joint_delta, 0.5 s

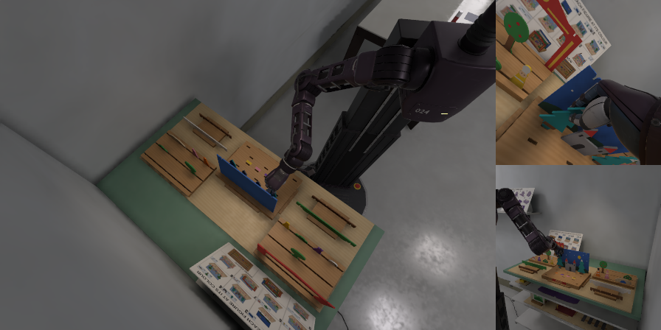R joints -34 35 15 115 -1 -53 49, 308 -427 995, 7 -18 -98, 82 -55 16, 0, tips 13 32 104, 21 43 106, 6 45 105, -8 36 47, -19 35 43. Torso joints 916. Base. Camera 660 -472 1953, -42 -6 -90, -14 99 0

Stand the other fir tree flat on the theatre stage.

R500499500494499506500500t503514495i498493497m499494497r500499500l500500500 B500500500
